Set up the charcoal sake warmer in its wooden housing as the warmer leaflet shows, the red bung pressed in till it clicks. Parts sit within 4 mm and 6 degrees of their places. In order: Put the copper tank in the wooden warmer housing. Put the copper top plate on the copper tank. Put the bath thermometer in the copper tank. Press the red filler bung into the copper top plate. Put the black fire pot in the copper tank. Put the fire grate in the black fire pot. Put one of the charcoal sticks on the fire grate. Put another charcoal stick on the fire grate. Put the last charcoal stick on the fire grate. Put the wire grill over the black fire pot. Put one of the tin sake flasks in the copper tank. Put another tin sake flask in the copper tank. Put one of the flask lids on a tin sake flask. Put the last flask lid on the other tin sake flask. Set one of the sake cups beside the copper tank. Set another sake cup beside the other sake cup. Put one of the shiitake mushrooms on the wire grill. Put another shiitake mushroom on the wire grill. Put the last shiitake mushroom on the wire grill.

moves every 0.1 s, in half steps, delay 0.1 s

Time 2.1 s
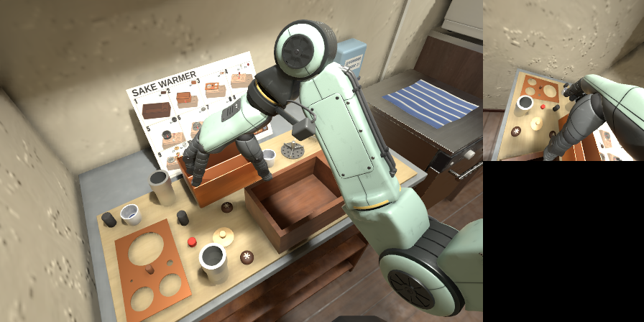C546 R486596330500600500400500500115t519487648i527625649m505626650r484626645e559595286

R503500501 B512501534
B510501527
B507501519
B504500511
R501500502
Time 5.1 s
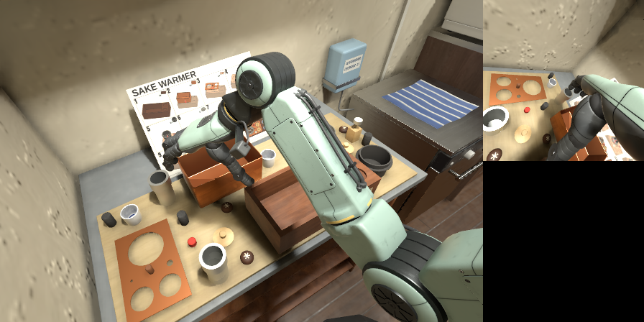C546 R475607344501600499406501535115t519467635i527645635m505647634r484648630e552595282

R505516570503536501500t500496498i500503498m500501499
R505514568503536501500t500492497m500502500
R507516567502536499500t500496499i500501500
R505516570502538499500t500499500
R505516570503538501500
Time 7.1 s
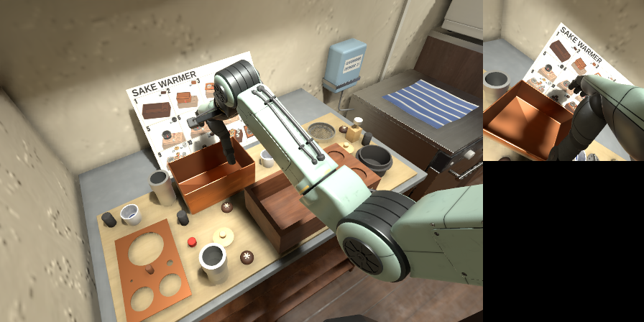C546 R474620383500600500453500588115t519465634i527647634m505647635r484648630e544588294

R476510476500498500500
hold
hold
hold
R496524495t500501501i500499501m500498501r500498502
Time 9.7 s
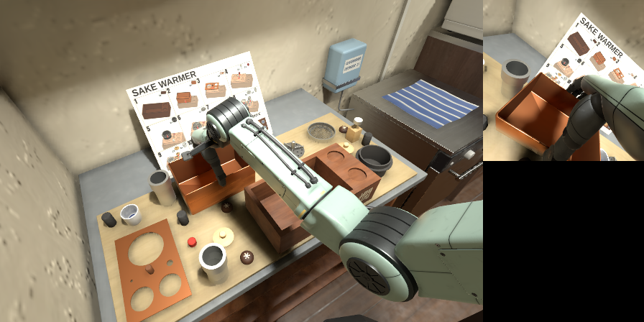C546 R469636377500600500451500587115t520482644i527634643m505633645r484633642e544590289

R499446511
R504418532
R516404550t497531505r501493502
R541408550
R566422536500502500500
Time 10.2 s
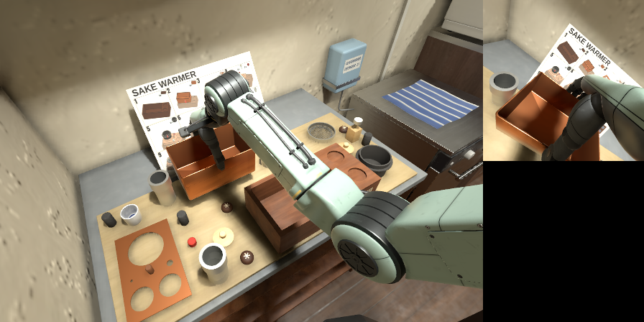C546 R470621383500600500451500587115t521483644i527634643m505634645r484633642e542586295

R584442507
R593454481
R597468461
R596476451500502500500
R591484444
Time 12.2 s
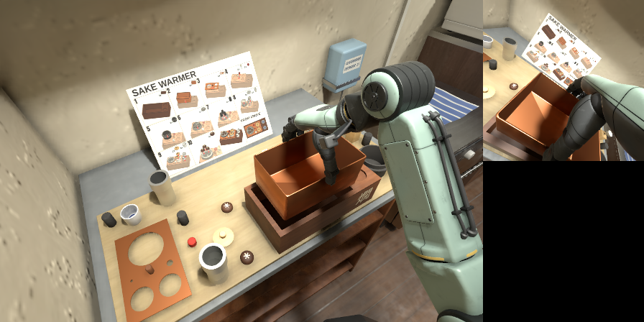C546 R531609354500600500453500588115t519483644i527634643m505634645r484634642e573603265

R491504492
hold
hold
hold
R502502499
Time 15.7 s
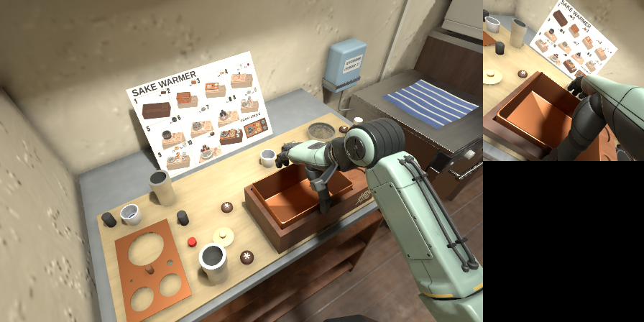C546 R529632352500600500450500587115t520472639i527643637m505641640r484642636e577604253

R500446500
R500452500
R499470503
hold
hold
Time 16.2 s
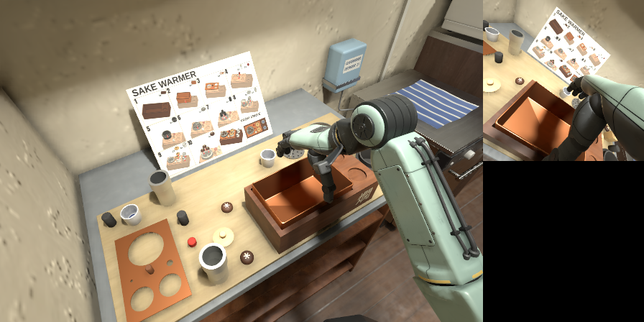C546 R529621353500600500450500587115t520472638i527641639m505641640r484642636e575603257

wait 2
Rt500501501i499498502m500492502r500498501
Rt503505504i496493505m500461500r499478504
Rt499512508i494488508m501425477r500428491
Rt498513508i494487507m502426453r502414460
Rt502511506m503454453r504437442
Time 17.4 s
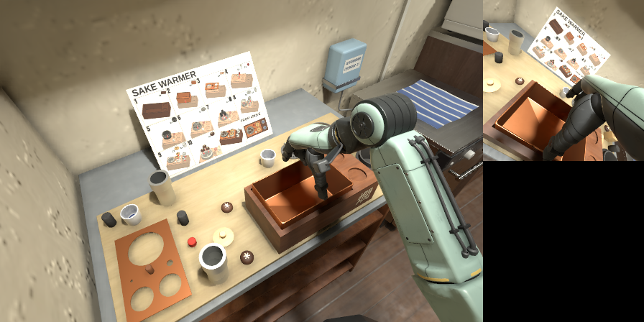C546 R529621353500600500450500587083t520487648i520625649m508553591r486548581e575603258

R482484491500504500500t500505501i500497501
R463474482501508502500t500508501i500494501
R441476473501518504500t500510501i500493500
R428488464501528504500t500511500i500491499
R420496460500532506500t500511500i500491499
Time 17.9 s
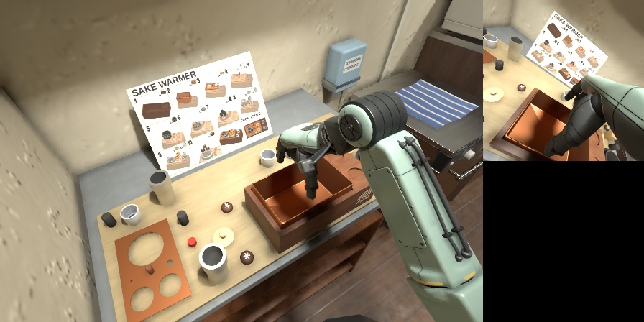C546 R521617349499600500457499590070t520495649i520616650m508553590r486549580e574603258

R418500459500532506500t500511500i500490500
R418504461500532506500t500510500i500490500
R416508460500534506500t500511500i500489500
R416508460500534506500t500511500i500489500
R415510458500534506500t500510500i500489500
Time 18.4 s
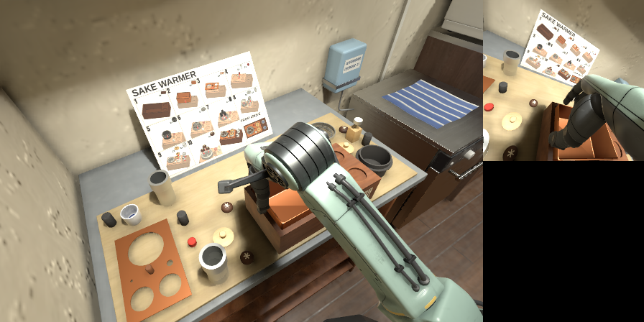C546 R499617338494600502488497599045t520512649i520600650m508553590r486549580e568603259

R416512460501534508500t500509500i500489500
R416514460501532508500t500508500i500495500
R416514460500532506500t500502500i500496500
R416516460500534506500t500503500
R415518458500534506500t500502499i500496499
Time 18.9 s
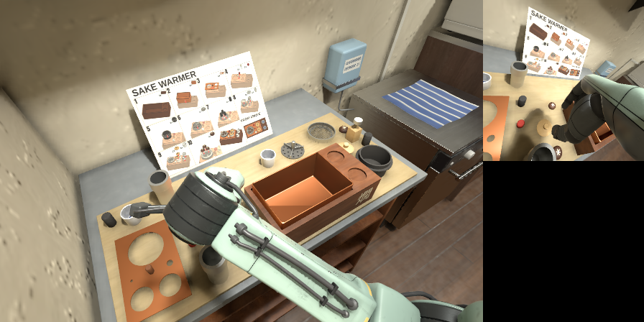C546 R475621327489599506520496598026t520525649i520587650m508553590r486549580e552600262

R416520460498534507500t499500500i499500500
R418522459498534507500t500501500i499500500
R420526460500532506500t500507499i501494499m500500498r500500498
R425530463500530506500t500501500i500501500m499500500r501500500
R433532467500530506500i500501500m500500501r500500501
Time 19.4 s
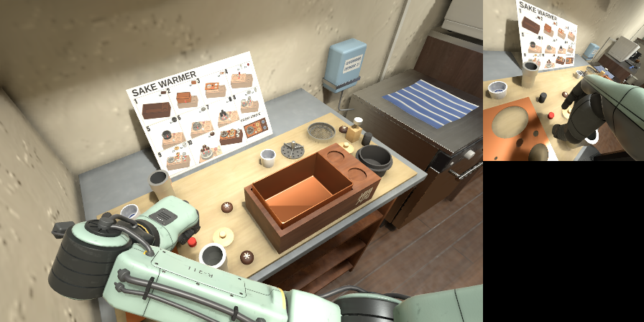C546 R452627316486598511551498586023t520527648i520585650m508553589r486549579e530591262

R443536472500522506500i499503501r500500501
R458542480499510504500
R475536487
R490518495
hold
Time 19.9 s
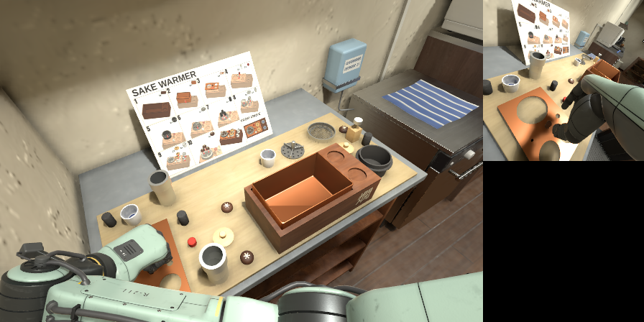C546 R438637309485598514565499576024t519527649i519586650m508552590r487549580e515582261

hold
hold
R492522502t500504500i500496500
R487546504t500505500i501494500
R487554506t500505500
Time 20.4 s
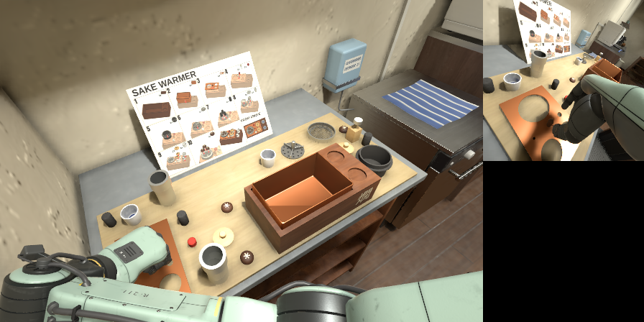C546 R437640309484598514564500577023t519527649i519585650m508552590r487549580e515581261

R492548507t500504500i501494500
R495534506t500504500i500495500
R497518503t500504500i500495500
R498508501t500504500i500495500
Rt500504500i501495500
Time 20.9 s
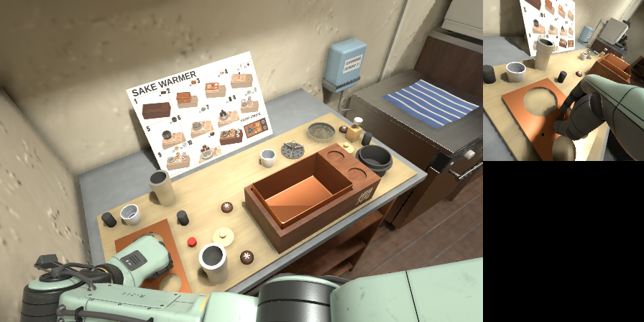C546 R435651311484598514564500577011t520534649i521577650m508552590r487549580e510577262

Rt500504500i501494500
Rt500504500i501494500
Rt500504500i500497500
Rt500504500i500500499
Rt501511497i502487496m500500498r500500499
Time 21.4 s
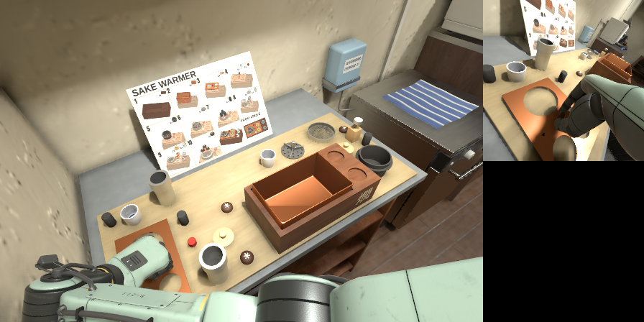C546 R435651311484598514564500577004t520539649i521571651m508552590r487549580e510577262

Rt502523492i504474490m500499496r500500496
R500500500500502500500t504532486i507465484
Rm500500496r500500496
Rt504533486i507466484m500500496r500500497
Rm500500496r500500497
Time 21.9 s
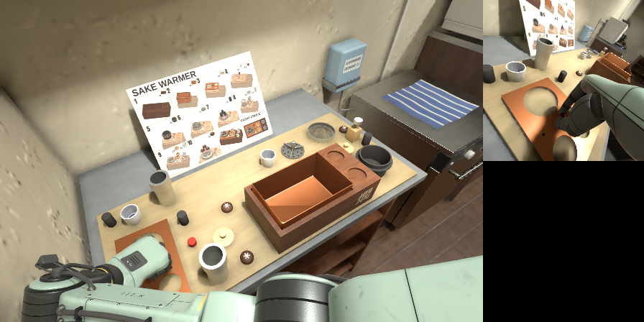C546 R435651311484598514565500576000t520541648i522569650m508552585r487549575e510577262

R500494500m500500496r500500497
R500472500m500500496r500501497
R499446503500498500500
R500428506500490500500m500500496r500501497
R504420511500480500500
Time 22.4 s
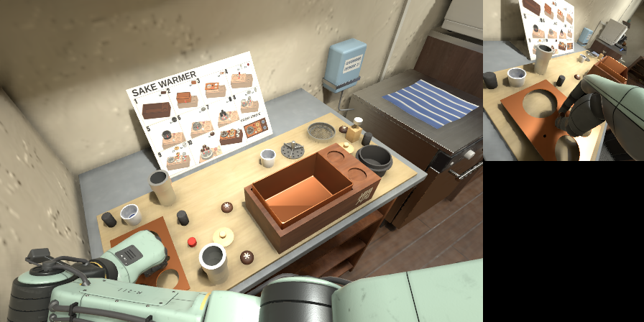C546 R435643311484598513564500577000t519541648i522569650m508552579r487550571e511578262

R506414519501474502500
R505410530501470502500m500502498r500501498
R509408541500468500500
R515412554501466502500
R525420566501464502500
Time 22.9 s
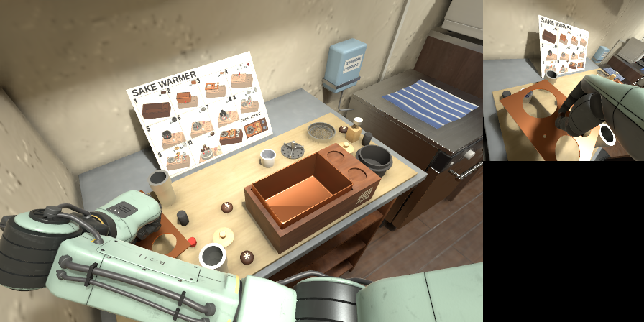C546 R436619319480598508541501591001t519541648i522569650m508554576r487551568e520584264

R536430573501464502500
R547442575501464502500
R560454577501464502500
R572468574501464502500
R582480566501464502500
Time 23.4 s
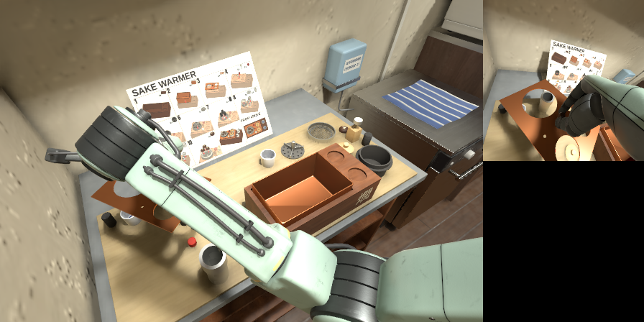C546 R449603339477597500507502600001t519541648i522569650m508554575r487551567e530589273

R588488560501464502500
R594496552501464502500
R598502544501464502500
R601506535501464502500
R603508528501466502500
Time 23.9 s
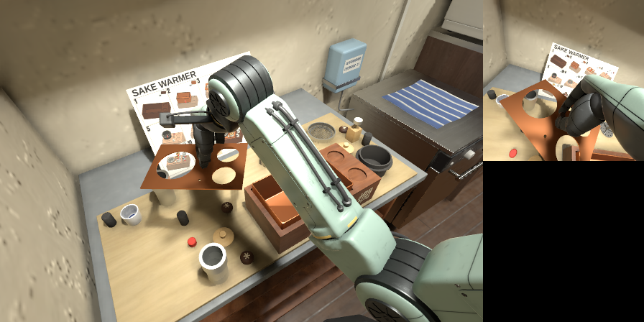C546 R474602353478597492472501596001t519541648i522569650m508554575r487551567e548595279

R603512522499466503500
R604516517499464503500
R604520511501464502500
R605522507500464500500
R604524503498464501500
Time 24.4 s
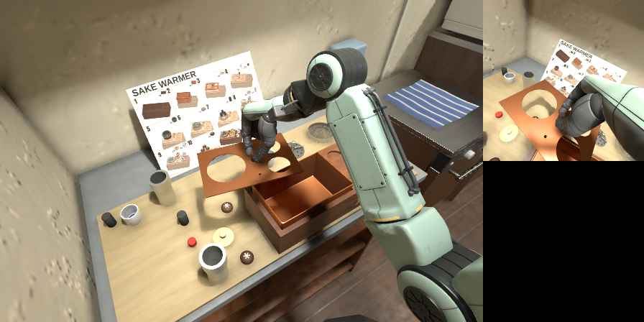C546 R503607358480597485441500581001t519542648i522569650m508554575r487551567e564599279

R602526499498464501500
R601532493498468501500
R589538491498474501500
R567542492t507533486r500501500
R544538492499496498500
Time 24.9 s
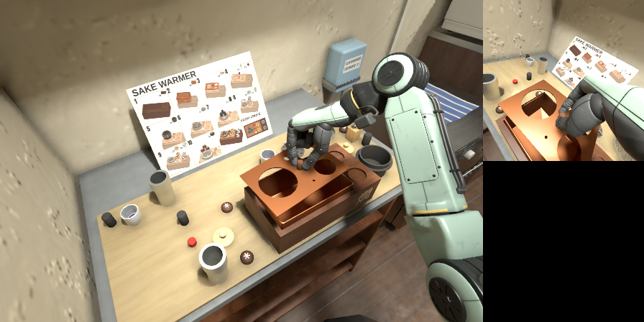C546 R529616356483596479421499561001t518542648i522569650m508554575r487551567e574600278

R520520496
hold
R498498501
hold
R500498500500502500500
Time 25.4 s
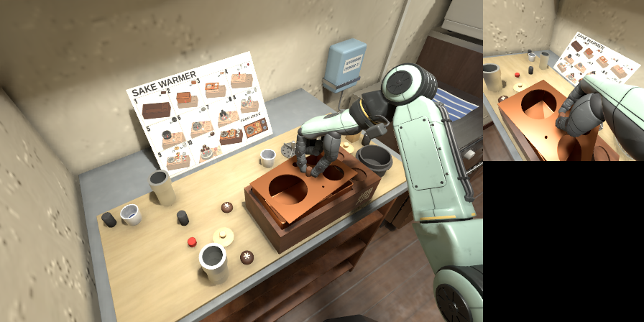C546 R533620356484596479420500561001t519542648i522569650m508554575r487552567e576601275

R502500499501508502500
R501504497499512503500
R501504497499514504500
R500504500501512504500
hold
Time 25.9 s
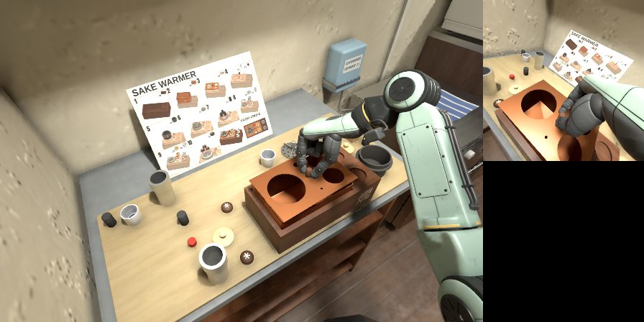C546 R533621356480596480426498567001t519542648i522569650m508554575r487552567e576601272

hold
hold
R500502500502500499500
R500508500
R499514498
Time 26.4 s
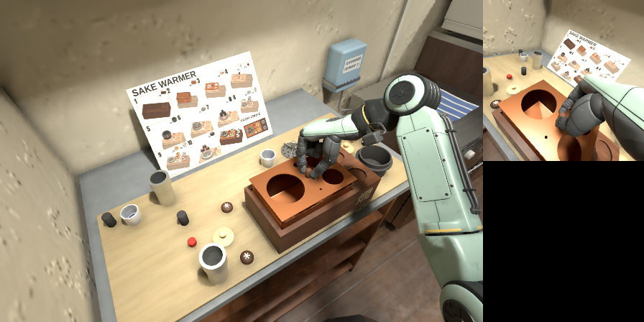C546 R533622356480596482427498568001t519542648i522569650m508554575r487552567e576602270

R501514497
R502510499
R501504502
R500500500
hold
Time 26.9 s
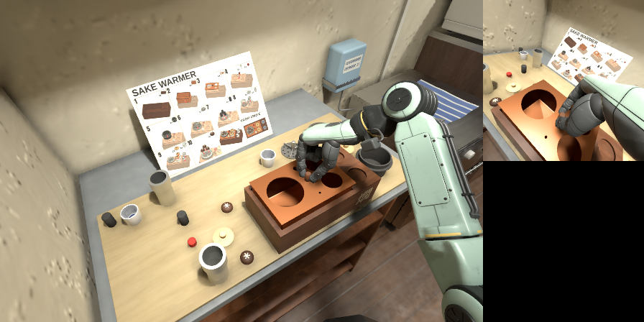C546 R533625356480596482427498568001t519542648i522569650m508554575r487552567e576602269

hold
R500500500t506525490i505474489
Rt502509497i501491497
Rt500499500i500501500
hold
Ri500501500
Rt501500500
Rt500498500i499502500
Rt501494500i499507499m500498503r500499503
Rt501492500i499510499m500499505r500499506
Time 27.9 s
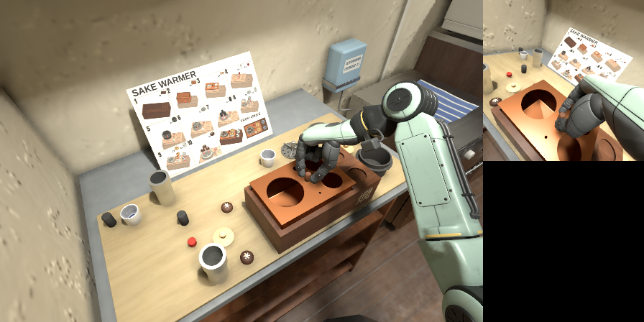C546 R533625356480596482427498568005t519539649i521572651m508554575r487552567e576602269

Rt500495500i499507499m500499509r500499506
Rt500499500i500502500m500500508r500499507
R500494500t500499500i500501500m500500504r500499506
R500474500t500496500i499504500m500500503r500498505
R503456503t500492500i499508500m499500503
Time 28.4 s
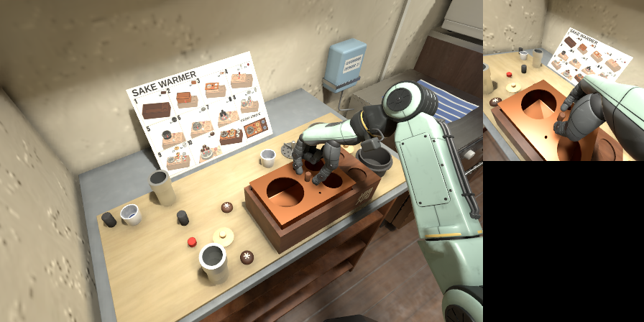C546 R533624356480596482427498568015t519532649i520580650m508553585r487550577e576602269

R516450518502500499500t500490500i499510500
R531454538505498496500t500491500i499508500m500500503
R548468560508496491500i500505500m500500502
R560484576511496488500
R566494582515494487500
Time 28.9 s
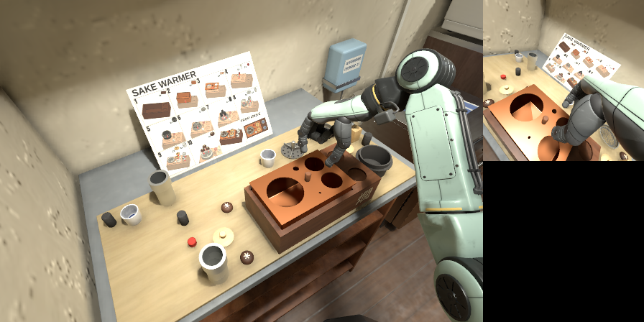C546 R540613364483598486426497567032t519521649i519591650m508552589r487548579e577599280

R566498582515494487500
R565502580514496485500
R565504580516496484500
R565508580517496486500
R565510580515496487500
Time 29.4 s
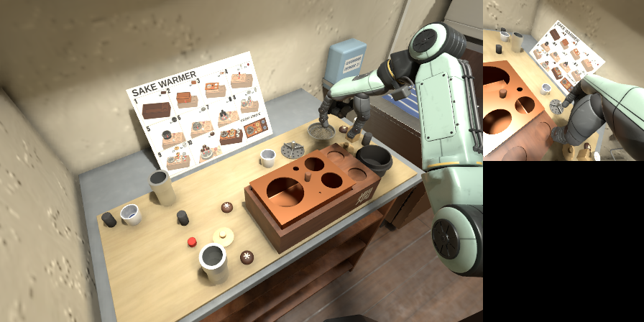C546 R558613387496600498423498563034t519520649i520592650m508553590r487548579e581593296

R566514582517496486500
R565516580517494486500
R565522578516494484500
R560526576517496486500
R548534560512498490500
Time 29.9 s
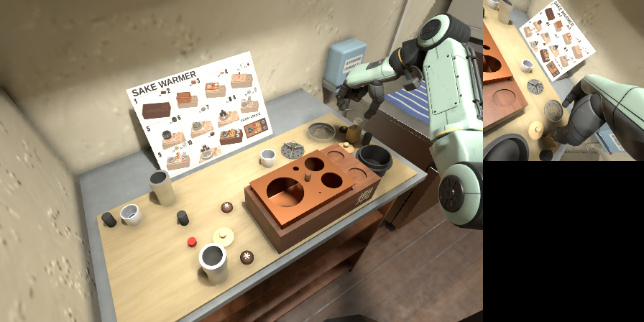C546 R577617410508599511419500559034t519520649i520592650m508553590r487548579e587585309

R532534540
R514520519
R503506503504500499500
hold
hold
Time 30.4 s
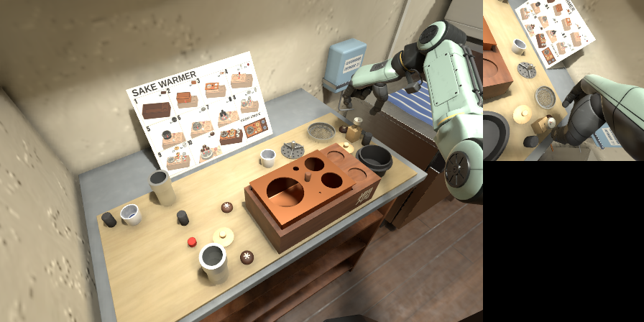C546 R585624420512598516418500558034t519520649i520592650m508553590r487548579e590581314

hold
R501504502t501502500
R504524505t501506500i500496500
R507542508t500506500i499495500
R507550510t500505500i500495500
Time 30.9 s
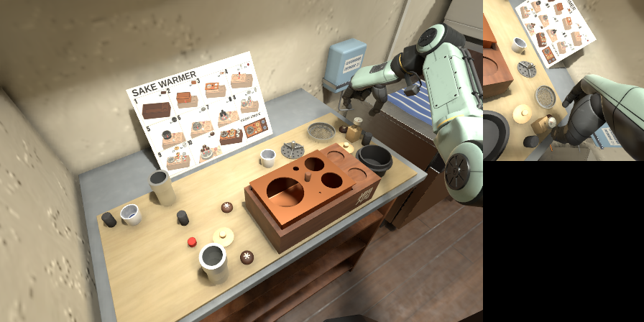C546 R585626420512598517418500558031t520522649i520592650m508553590r487548579e590581314

R507548508t500504500i500495500
R504536505t500503500i501495500
R501520502t500504500i500495500
R500508500t499504500i500495500
Rt500504500i500495500
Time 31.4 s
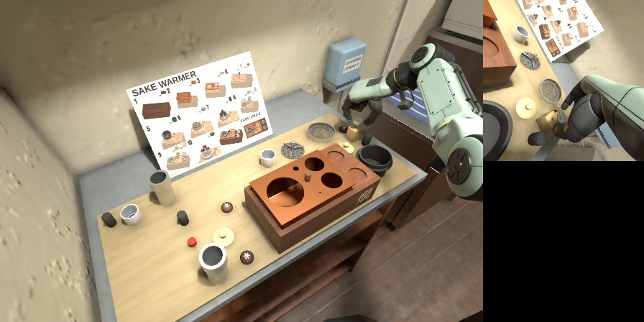C546 R587637422512598517418500558021t520529649i520584650m508552590r487548579e591580315

Rt500504500i501495500
Rt500504500i500495500
Rt500504500i500495500
Rt500500499i500499500
Rt501506498i501493498m500500499r500500499
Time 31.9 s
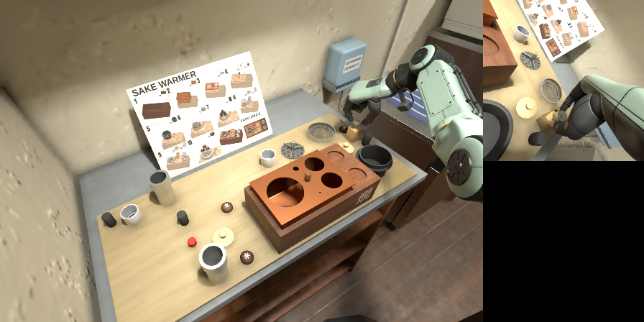C546 R587637422512598517418500558013t519534649i520578651m508552590r487548579e591580315

Rt501513497i502487496m500500496r500500497
Rt502518495i503483494r500500496
Rm500500496
R500496500t501517495i502483495m500500496r500500497
R500476500m500500496r500500497
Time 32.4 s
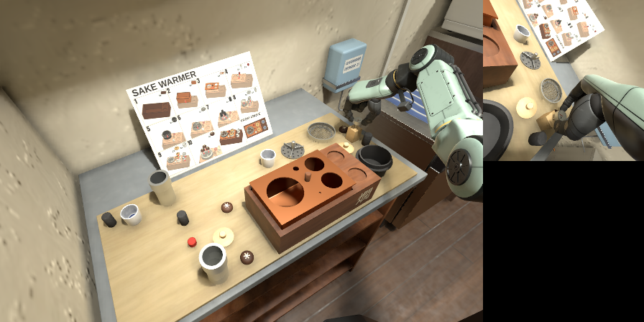C546 R587637422512598517418500558010t520535648i521576650m508553586r487548576e591580315

R500456500i502483495m500500496r500500497
R500444500m500500496r500501497
R499442498m500500496r500501497
R496436493
R488434481m500501497r500501497
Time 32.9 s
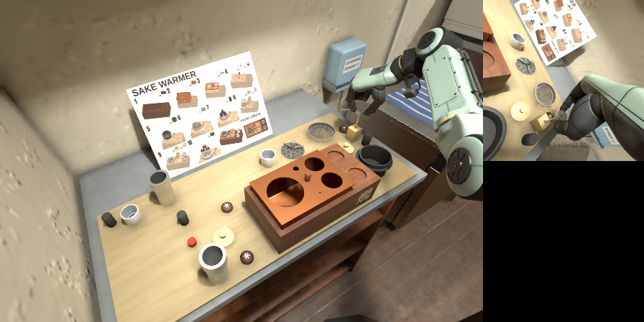C546 R586626422512598517418500558010t519535648i521576650m508553579r487549571e591580315

R474440458
R461448437
R452456423r500502499
R446466414
R444476409
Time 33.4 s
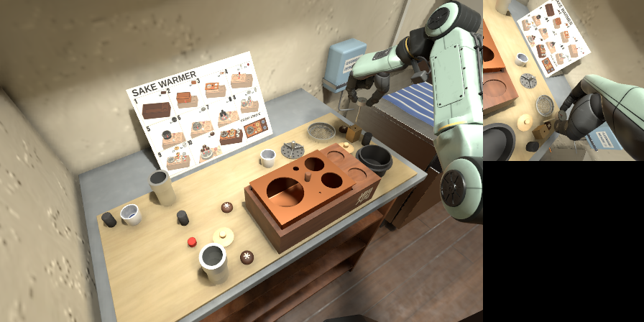C546 R579610409512598518418500558011t519535648i521576650m508554576r487551568e587586307

R443482407
R443486407
R441488407
R441490407
R441492405
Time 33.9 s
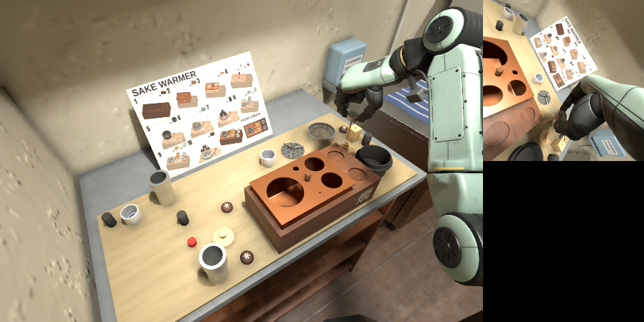C546 R563604384512598518419500558011t519535648i521576650m508554576r487552567e580596290

R441496405
R441498405
R443502405
R443506407
R450514421
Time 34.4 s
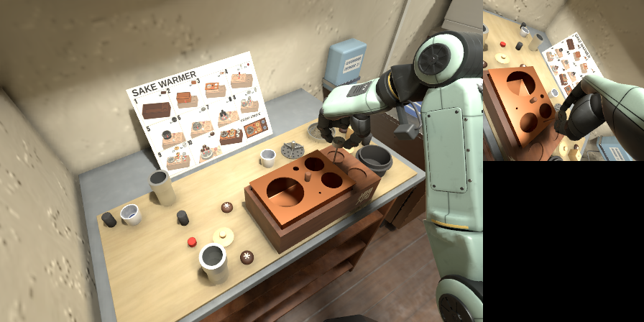C546 R547603359512598518419500558011t519535648i521576650m508554576r487552567e576602270

R462522439
R478518465
hold
R500502500
hold
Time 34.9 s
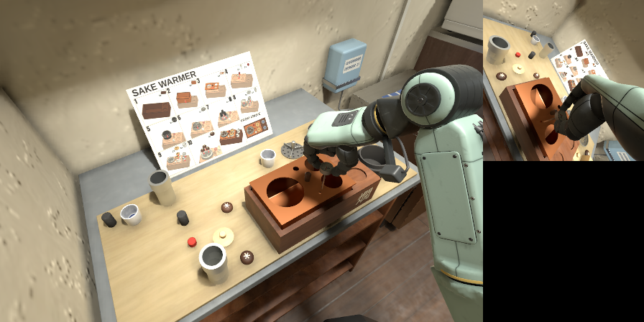C546 R539606345512598517418500558011t519535648i521576650m508554576r487552567e576603257

hold
R500500500499500503500
R500502500497498505500
R500506500
R500510500
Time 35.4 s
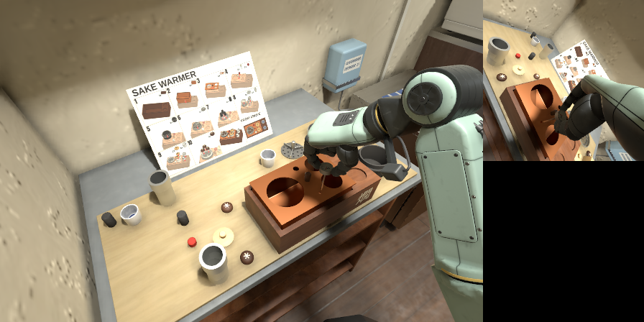C546 R539607345510598516418499557011t519535648i521576650m508554576r487552567e576603257

R500516500
R500522500
R500516500
hold
hold
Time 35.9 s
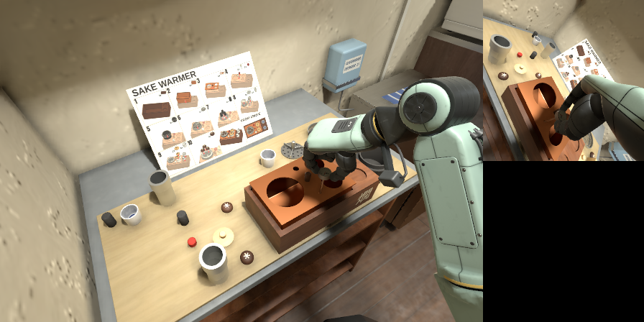C546 R539611345510598516418499557011t519535648i521576650m508554576r487552567e577604254

R499518498
R499536498503500501500
R499546498
R499548498
R499542498500500500500
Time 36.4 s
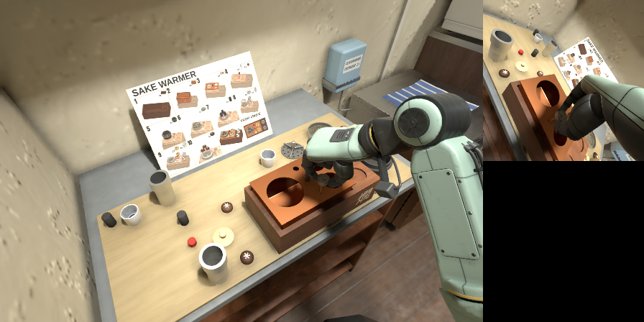C546 R539618345509598517418498557011t519535648i521576650m508554576r487552567e578604250

R500530500
R500522500
R500514500
R500506500
R500502500
